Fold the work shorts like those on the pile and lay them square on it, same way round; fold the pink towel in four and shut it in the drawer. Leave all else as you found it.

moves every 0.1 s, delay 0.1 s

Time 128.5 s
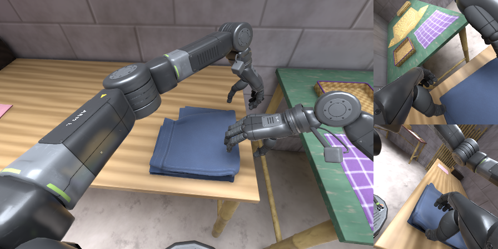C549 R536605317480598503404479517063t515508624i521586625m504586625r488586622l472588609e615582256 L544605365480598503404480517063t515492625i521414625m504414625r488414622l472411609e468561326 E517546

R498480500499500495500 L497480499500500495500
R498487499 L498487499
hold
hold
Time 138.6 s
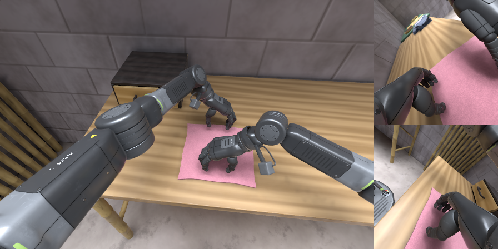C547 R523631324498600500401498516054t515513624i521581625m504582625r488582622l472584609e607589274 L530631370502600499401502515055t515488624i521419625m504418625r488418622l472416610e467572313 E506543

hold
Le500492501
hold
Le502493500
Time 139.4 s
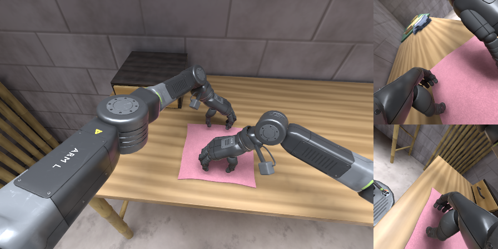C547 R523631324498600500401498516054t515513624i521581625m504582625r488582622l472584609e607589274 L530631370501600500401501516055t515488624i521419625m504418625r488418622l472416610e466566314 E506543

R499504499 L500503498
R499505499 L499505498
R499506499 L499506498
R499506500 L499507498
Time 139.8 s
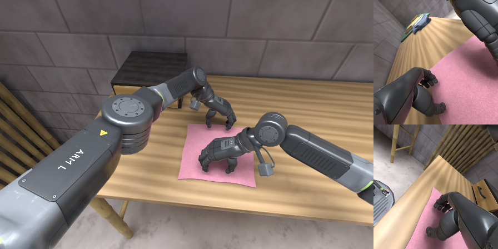C547 R523632324498600500401498516054t515513624i521581625m504582625r488582622l472584609e607590274 L530633370502600499401502515055t515488624i521419625m504418625r488418622l472416610e469568313 E506543

R499507500 L500506498
R499507499 L499506498
R499506499 L499505497e499504498
R499504499t500499500 L498504497e495502500
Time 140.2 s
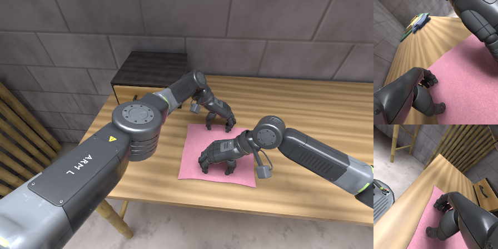C547 R522635324498600500401498516054t515513624i521581625m504582625r488582622l472584609e607591273 L530636370502600499401502515055t515488624i521418625m504418625r488418622l472416610e472571311 E506543

R499504499 L498503497e496502501
R500504499 Le500502499
Lt501500500
hold
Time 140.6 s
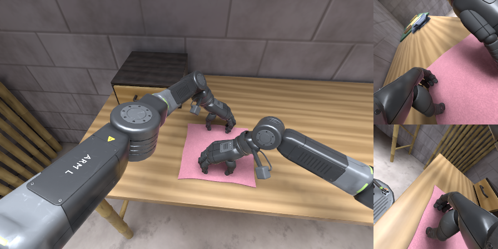C547 R523636324498600501401498516054t515512624i521581625m504581625r488582622l472584609e607591274 L530636370502600500401502515055t514488624i521418625m504418625r488418622l472416610e472571312 E506543

Lt502499500
Rt500503500i500497500m499498500r500497500l500496500 Lt502497500i500503500m500503500r500503500l500501500
Rt500505500i500495500m500495500r500495500l500494500 L499502499t501495500i500505500m500505500r500505500l500503500e510503495
R500503499r500495500l500494500 Lr500505500e517504491
Ri500495500m500495500r500495500l500494500 Lt501495500i500505500m500505500r500505500l500503499e507502496
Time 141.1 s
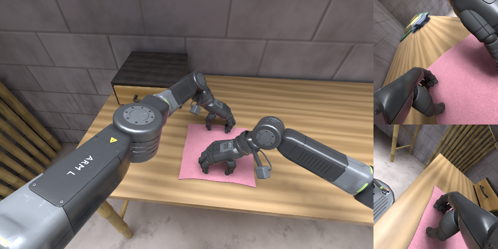C547 R523636324499600501401499516050t515513624i521578625m504578625r488578622l472578609e607591274 L531636370502600500401502515049t514486624i521422625m504422625r488422622l472419610e475571310 E506543

R500502498t500505500i500495500m500496500r500495500l500494500 Li500505500m500505500r500505500l500503499e490499504
Rt500505500m500496500r500495500l500494500 Lt501495500i500505500r500506500l500504500
Rt500505500i500496500m500496500r500495500l500494500 L497502499i500505500m500504500r500506500l500506500
Rt500505500i500496500m500496500r500495500l500495500 Lt500496500i500505500m500504500r500506500l500506500
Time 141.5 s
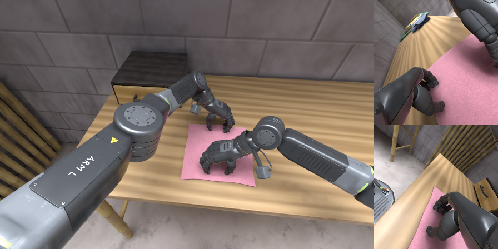C547 R523635324499600500401499516044t515515624i521573625m504574625r488572622l472571609e607591274 L530636370502600500401502515042t515483624i521427625m504427625r488429622l472424609e473571311 E506543

Rt500505500i500496500m500496500r500495500l501495500 Li500505500m500504500r500506500l500505500
Rt500506500i500496500m500496500r500495500l501495500 Lt501495500i500505500m500504500r500506500l500505500
Rt500506500i500496500m500496500r500495500l500495500 Li500505500m500504500r500506500l500505500
Rt500506500i500496500m500496500r500495500l500496500 Lt501495500i500505500m500504500r500506500l500505500
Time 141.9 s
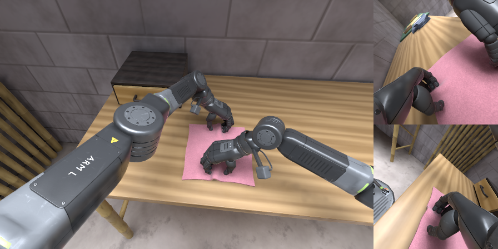C547 R523635324499600501401498516036t514518625i521569625m504569625r488566622l473565609e607591274 L530636370502600500401502515034t515481624i521432625m504432625r488436622l472431609e473571311 E506543

Rt501507500i500496500m500496500r500495500l500496500 Lt500495500i500505500m500504500r500506500l500505500
Rt501507500i500496500m500496500r500495500l500496500 Lt500495500i500506500m500504500r500506499l500505500
R499502499t501507499i500496500m500496500r500495500l500496500 Lt500494500i500506500m500504501r500506499l500505500
Rt500508499i500495500m500496500r500494500l500496500 L499501499t500494500i500506500m500504501r500506500l500505500
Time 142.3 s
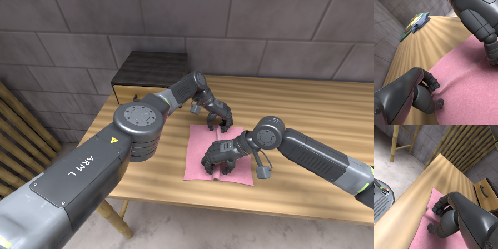C547 R523635324499600501401498516027t515522625i521564625m504565625r488560622l472560609e607591274 L530636370502600500401502515026t515477624i521437626m504436625r488444621l472437609e473571311 E506543

R499502499t500507500i500495500m500496500r500494500l500496500 Lt500494500i500507499m500504500l500505500
Ri500495500m500496500r500494500l500495500 Lt500494500i500507500m500506500r500505500l500505500e508502496
R500501499t500505500i500495500m500496500r500494500l500495500 Lt500493500i500506500m500505500r500506500l501505500e512503493
Rt500507500i500495500m500496500r500494500l500495500 L499501499t500493500i500506500m500505500l501505500e500500498
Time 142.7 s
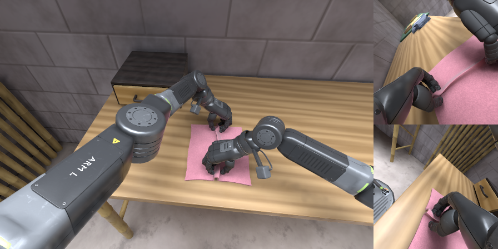C547 R523635324498600500401498516017t515527625i521559626m504560625r488552622l472554609e607591274 L531635370502600500401502515014t515472625i521444626m504442626r488450622l472443609e476571310 E506543

Rt500507500i500495500m500496501r500494499l501495500 L498501498t500493500i500508499m500506500l500505500e483498507
R499501499t501507500i500494500m500496501 Lt500496499i500507498l500505500e481497507
Rt501508499i500494499m500495500 Li500507498m500506499l500505500
Rt501509499i500493499m500494499r500499500l500499500 L498500499i500503499m500507499
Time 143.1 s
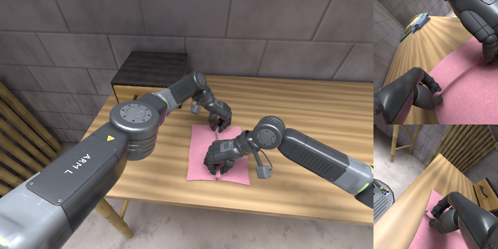C547 R523635324498600500401498516007t514532625i521554626m504555626r487547622l473549609e607591274 L531635370502600500401502516009t515472625i521449626m504447626r488453622l472450609e471570312 E506543

R500501498t501504499i500493498m500494499 Lt500493499m500501500e502502499
Ri500498499m500494500 Lt502477493i499509496m501504497
R499501498i500498499m500494500 Lt504461485i498518492m501508495
Rt502515496i499493497m500498498 Lt506453476i497523488m501512494
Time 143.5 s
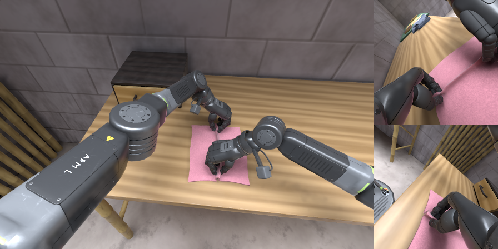C547 R523635324498600501401498516005t514532625i521553626m504550626r487547622l472549609e607591274 L530635370502600499401502516001t515467624i521450625m504450624r488453622l472452609e471571311 E506543

Rt504531489i498484494m501495496 L499500499
Rt506544478i498477489m501491493 Lt506457476i498524487
Rt507545475i499474487m501488493 Lm501511494
hold
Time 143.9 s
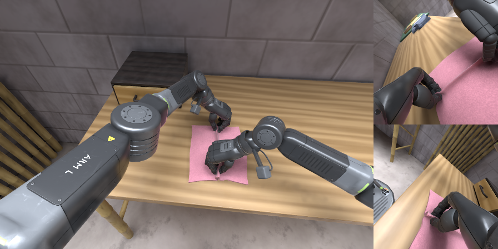C547 R523635324498600501401498516001t514536625i520552626m504552626r487547622l472549609e607591274 L531635370502600499401502515000t516465624i521450625m504451624r488453622l472452609e472571311 E506543

Lt506457476i497525487
Lm503510495
R499499498 L499498499t506456476
R499494498499500499500 L499493500m503511495
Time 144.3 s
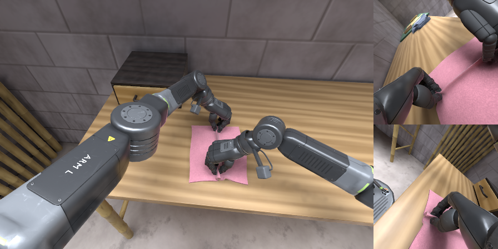C547 R523635324498600501401498516001t514536625i521551626m505552626r487548622l472549609e607591274 L531635370502600499401502515000t516465625i521451625m503452624r488453622l472452609e472571311 E506543

R499489498499500498500 L499488500500500499500i497525486
R499484499500500498500 L498483500
R499481499500500498500e501488506 L498481499501500498500
R500479498500500498500 L499478498501500498500
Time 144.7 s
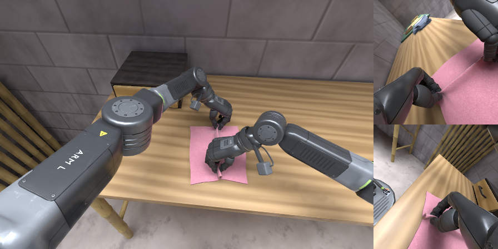C547 R523630324501600500401501516000t514536625i521551626m505552626r487548622l472549609e607588275 L531630370503600499401503516000t516465625i521450625m504453625r488453622l472452609e466567314 E506543

R500478498500501497500 L499477498500500498500
R499477498500501497500i498475487 L499477499499501498500
R499476499499500497500 L499476499499501498500e494495501
R499475499499500497500 L499475499500500497500
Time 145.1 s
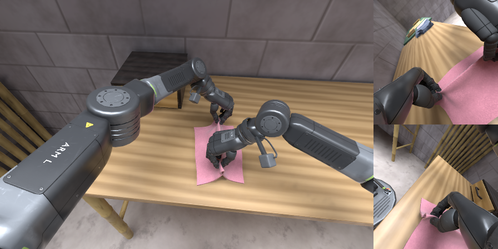C547 R523621324504600500401504516000t514536625i521551626m505552626r487548622l472549609e607583278 L531621370505600499402505516000t516465625i521450625m504453625r488453622l472452609e462563316 E506543

R499477498 L498475499
R499477498500501498500 L499476499500500498500
R500479498500501497500 L500478498
R499480499 L500480498500501498500
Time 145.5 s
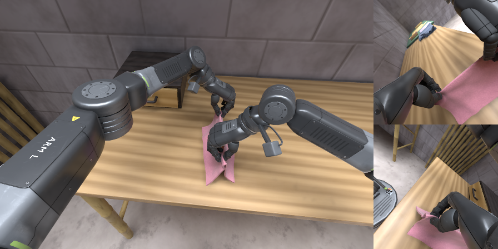C547 R524612323508600499402508517000t514536625i521551626m505552626r487548622l472549609e607579281 L532612370508600499402508516000t516465625i521450626m504452625r488453622l472452609e458560317 E506543

R499483499499500498500 L499482499
R499485499499500498500 L498485499499500498500
R499489499 L499489499499500499500
L499493499
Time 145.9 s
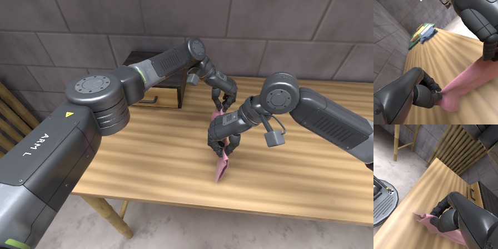C547 R524606323510600498402510517000t514536625i521551626m505552626r487548622l472549609e606576283 L531607370510599498402510516000t516465625i521450626m504452625r488453622l472452609e457557317 E506543

R499498498
hold
hold
hold
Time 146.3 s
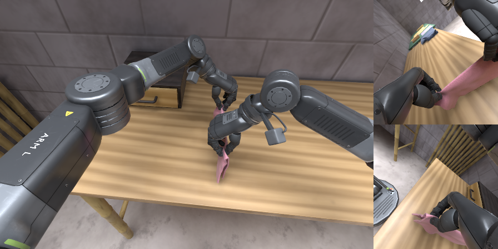C547 R523606323510600498402510517000t514536625i521551626m505552626r487548622l472549609e606576283 L532606370510600498402510517000t516465625i521450626m504452625r488453622l472452609e457557317 E506543

hold
hold
hold
hold
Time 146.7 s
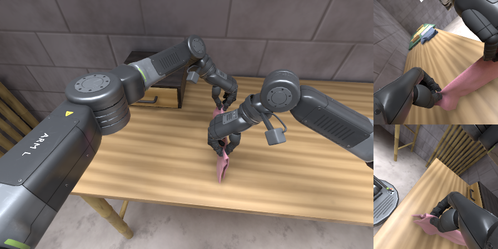C547 R523606323510599498402510517000t514536625i521551626m505552626r487548622l472549609e606576283 L532606370510600498402510517000t516465625i521450626m504452625r488453622l472452609e457557317 E506543

hold
hold
hold
hold
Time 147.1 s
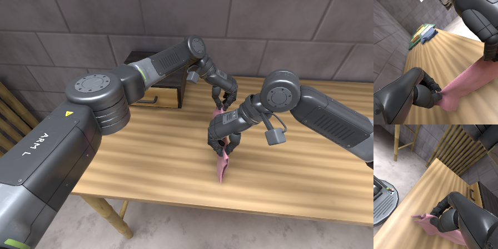C547 R523606323510600498402510517000t514536625i521551626m505552626r487548622l472549609e606576283 L532606370510600498402510517000t516465625i521450626m504452625r488453622l472452609e457557317 E506543

R499499499
hold
hold
hold
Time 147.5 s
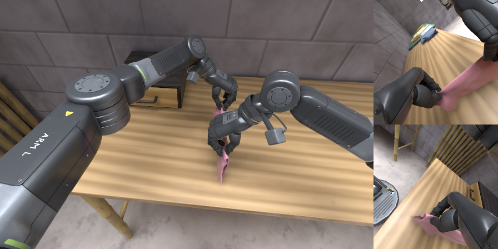C547 R523606323510599498402510517000t514536625i521551626m505552626r487548622l472549609e606576283 L532606370510600498402510517000t516465625i521450626m504452625r488453622l472452609e457557317 E506543

R493503499500500497500 L493503499500500497500
R487508500500500494500 L487508500500500494500
R482511501499500493500 L481511501499500493500
R480511501499500492500 L480512502499500492500
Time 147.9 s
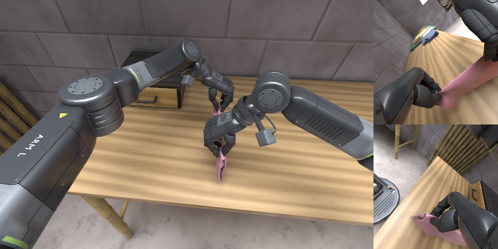C547 R520609324516599497403516517000t514536625i521551626m505552626r487548622l472549609e601576286 L528609370516599498403516517000t516464625i521450626m504452625r488453622l472452609e451560318 E506543

R479511501499500492500 L479511501499500492500
R479511501499500492500 L478511501498500492500
R478510501499500491500 L477510501498500491500e480513498
R476510500499500491500 L476510501498500491500
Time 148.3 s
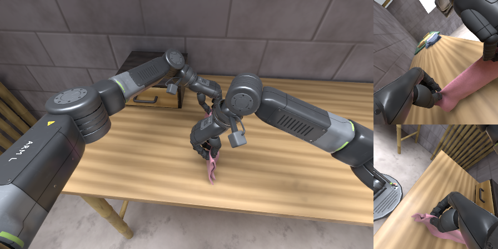C547 R512614324527596495405527516000t514536625i521551626m505552626r487548622l472549609e591575293 L520614371527596496405527516000t516464625i521450626m503452625r488453622l472452609e442566317 E506543

R475510501499500491500 L475511501499500491500
R475512501499501491500e468496514 L476512501499500491500
R476514501499500491500e468496512 L477514501499500492500
R477515501499500492500 L477515501498500492500
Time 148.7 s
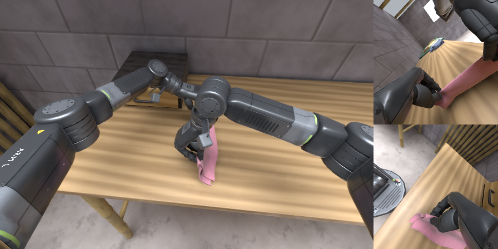C547 R504619325538592493409539516000t514536625i521551626m505552626r487548622l472549609e579574299 L512619372538592494409538515000t516464625i521450626m503452625r488453622l472452609e435572316 E506543

R479516501499500492500 L479516501498500491500
R480516500499500492500 L479517501499500491500
R481516500499500492500 L481516501499501492500
R482515500500500492500 L483515500499501493500
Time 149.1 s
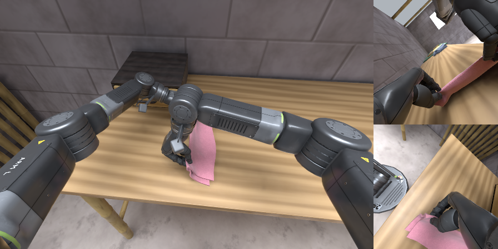C547 R496625326548587491414549514000t514536625i521551626m505552626r487548622l472549609e566575302 L504625373548587492414549515000t516464625i521449626m503452625r488453622l472452609e434579314 E506543

R484514500500500493500 L486513500499500493500
R486512500499500494500 L487511500499500494500
R487509500500500496500 L488508500499500496500e535498502
R490506499500500498500 L491505498m502512493e534495502
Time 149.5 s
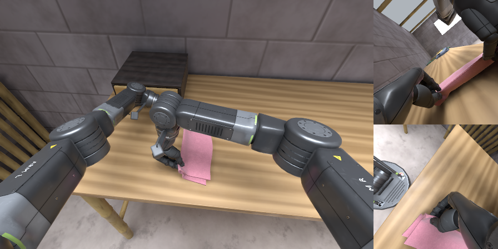C547 R490630327555583490419556514000t514536625i521551626m505552626r487548622l472549609e556575303 L498631374556583491419556514000t516464625i521449626m503452625r488453622l472452609e443581314 E506543

R493504499 L493502497e510499500
R494502499 L496500496e486504499
L497499496
R498500498
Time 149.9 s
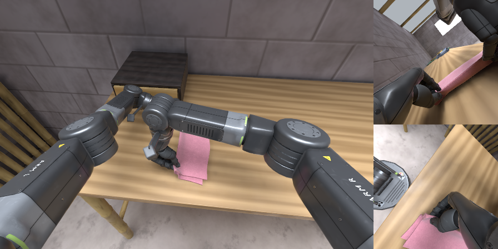C547 R487631327556582490419557514000t514536625i521551626m505552626r487548622l472549609e552576303 L496632374555583490419556514000t516464625i521449626m503452625r488453622l472452609e442582313 E506543

hold
hold
hold
hold
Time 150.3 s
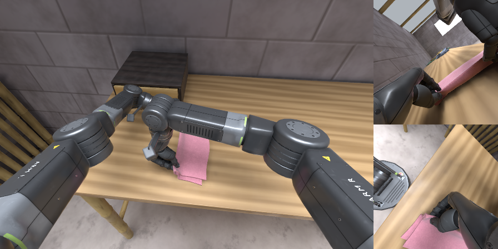C547 R487632327556582490419557514000t514536625i521551626m505552626r487548622l472549609e553576303 L496632374555583490419556514000t516464625i521449626m503452625r488453622l472452609e441582313 E506543

hold
Rt506539479i498479490m500491494r500502500l499503501 L500498498t504462480i497522489m502508495r499497500l499497501
R500498499t503517492i500498498m499505498r500508500l497511502 L499497498t501483492i499504497m501493499r499489501l497488502
R499497499t501490499i500517501m499519500r499525500l498523501 L499497499t499510499i500482500m500479500r499477502l498476501
R498497499t501479500i500525500m499522500r499527500l500523500 L498497499t499521500i499475499m499476500r500477500l500476500
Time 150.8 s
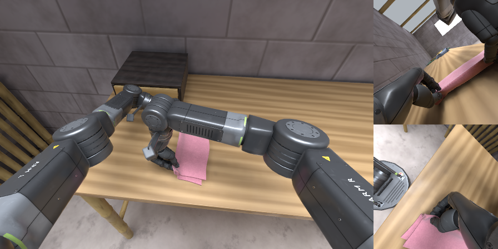C547 R487631327556582490419557514005t514538623i521556626m504559625r487558622l470560611e552576303 L495631374556583491418556514004t516463623i521444626m504444625r486442623l470440611e441582313 E506543

R497497499501500501500t501474501i499524498m500521500r501521499l502516499 L498497499t499525501i499475499m500480500r501484499l502481498
R497497500501500502500t500484501i500514499m500511500l501509499 L497497499501500502500t500516501i500485499m500487500r501491498
R496497500501500504500t500495500i500504499m500504500l502506499 L496497499501500504500t500505500i500496500m500494500r501493499l502495499
R496497500501500504500t500501500 L495496499501500505500t500499500m500498500
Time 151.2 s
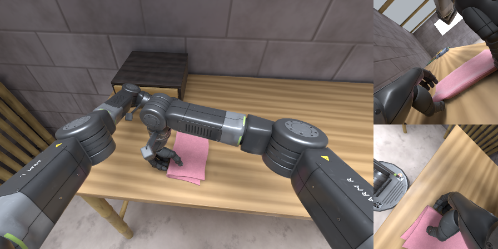C547 R485631327554584491417554514049t515514624i521579625m504579625r488578622l472578610e552576303 L494631375554584491417554514049t515486624i521421625m504422625r488424622l472421609e440581314 E506543

R496495500501500505500i500499500m500499500e505497501 L494494498501500505500
R496492499501500507500e507493502 L496491498501500506500i500501500
R497489499501500509500e513490502 L496488498501500509500e481495499
R498486499502500511500e516493501 L497485498502500511500e482492500
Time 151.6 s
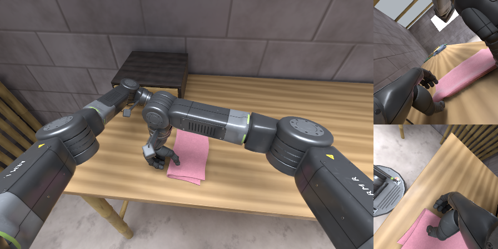C547 R483629328546588492413547515047t515516624i521578625m504578625r488579622l473580609e555574303 L491629375546589492413546515047t515484624i521422625m504422625r488421621l473420609e432580313 E506543

R499482499502500511500 L499482498502500511500e483488501
R500479500502501511500 L499479499502500511500
R501477499501500511500 L501477499502500511500
R502475499501500512500 L502474499502500511500
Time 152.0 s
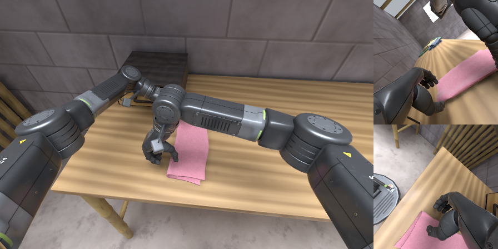C547 R482621328532595495407532516047t515516624i521578625m504578625r488579622l473580609e563573303 L490621375531595495407532516047t515484624i521422625m504422625r488421621l473420609e425574314 E506543

R503476499501500511500 L504475498502500510500
R504478499502500509500 L504477498501500509500
R503486498501500505500 L502485498
L501493498500500502500
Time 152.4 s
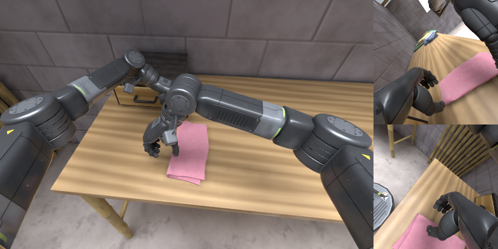C547 R482613328520598497403520517047t515516624i521578625m504578625r488579622l473580609e569572302 L490613375520598496403520517047t515484624i521422625m504422625r488421621l473420609e424567315 E506543

hold
hold
L501499499
hold
hold
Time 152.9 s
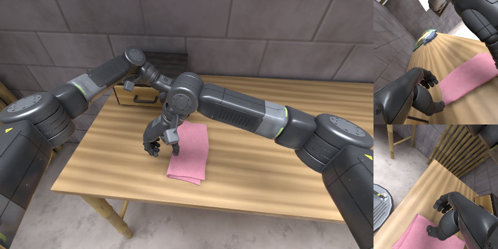C547 R482613328520598496403520517047t515516624i521578625m504578625r488579622l473580609e569573302 L490613375520598496403520516047t515484624i521422625m504422625r488421621l473420609e424567315 E506543

R502499499
hold
R502499499
hold
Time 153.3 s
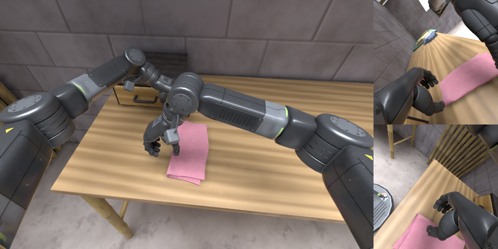C547 R483613328520598496403520517047t515516624i521578625m504578625r488579622l473580609e569573302 L490613375520598496403520516047t515484624i521422625m504422625r488421621l473420609e424567315 E506543

hold
hold
R516497496501505501500t500494500i500506500m500506500r500506500l500507500 L498496500501497499500t500495500i500505500m500505500r500505500l500504500
R532494493501509502500t500488500i500511500m500511500r500511500l500511499 L496493500502494498500
R542493492502512502500t500488500i500512500m500512500r500512500l500511499 L494492501502492498500t500495500i500505500m500505500r500505500l500504500
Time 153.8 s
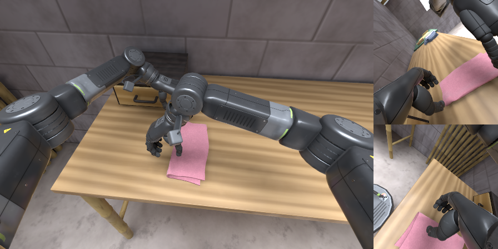C547 R489612326519598496404519523057t515511624i521583625m504583625r488584622l473587609e576573300 L490612375521598498403521513040t515481624i521426625m504426625r488425622l473423609e421567314 E506543

R541493492502512502500i500507500r500507500e542498486 L495492500502491497500i500501500m500501500r500504500l500504500
R540493492501512502500 L493492501503490497500t501485497i500508499m500504499
R539493492501512502500 L491492502503489496500t500499500i500501500m500501500e476498491
R539493492501512502500 L491492502503488496500t501488497i500507499m500504499
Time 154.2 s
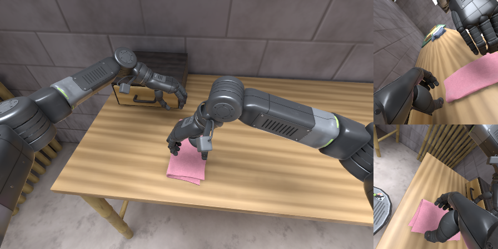C547 R504610323515599496409515539072t515503624i521590625m504591625r488591622l473591609e592572293 L487609376525597505403525501026t516471623i521432625m504429625r488429621l473427609e412567311 E506543

R540493492501512501500 L490493502503487496500t499506502i500497501m500500501
R540493492501512501500 L490494502503487496500t500505501
R539494492501512501500 L490495502503486495500
R540494492501512502500 L489496503504485495500t500503500i500499500
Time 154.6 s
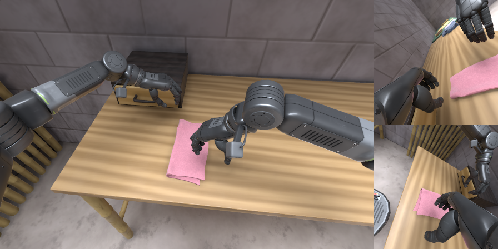C547 R520607320512599495417512554072t515503624i521590625m504591625r488591622l473591609e607572284 L483607378529595513406531484032t515476624i521429626m504429626r488429621l473427609e402567307 E506543

R540494492502512502500 L489496503504485496500
R540493492502512502500 L488496503504484496500
R539494492501512501500 L489496503504484495500
R539493492501512501500e527489465 L488498503504484495500e483492487
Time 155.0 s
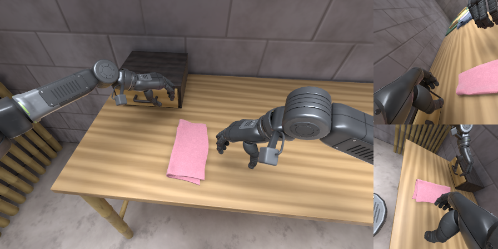C547 R536605317508600496427508568072t515503624i521590625m504591625r488591622l473591609e619570270 L478606380530592525414538465033t515477624i521429626m504429626r488429621l473427609e394566302 E506543

R539493492501512502500 L488499503504483495500
R540493492502512502500 L487498504505482495500
R538495492501511502500 L488499503504483495500
R532495493501510501500 L490499502503487495500
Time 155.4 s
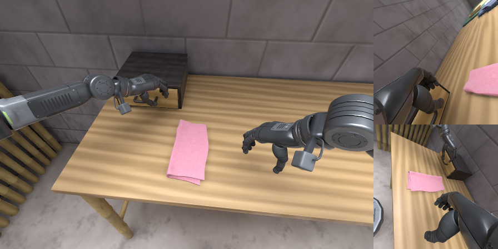C547 R551603315505600497439505579072t515503624i521590625m504591625r488591622l473591609e629566254 L473606383529588538427546449033t515477624i521429626m504429626r488429621l473427609e388560298 E506543

R526495495501508501500 L494500500503490496500
R523496495501507501500 L494501501502491497500
R526495495501508501500 L493501502503489496500
R532494494501510501500 L490501503503486496500
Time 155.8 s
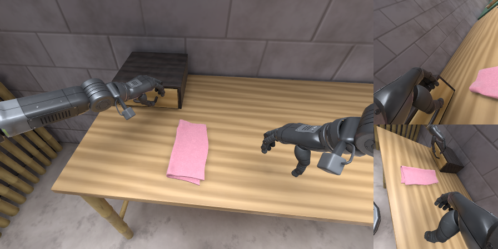C547 R562602313503600498448503585072t515503624i521590625m504591625r488591622l473591609e633563242 L471606384528585544438551441033t515477624i521429626m504429626r488429621l473427609e386566295 E506543

R537494492501511502500 L487502504504484495500
R539493491501512502500 L487501504505483495500
R531494493501509501500 L488503504504484495500
R515497496501505500500 L490503504504485496500
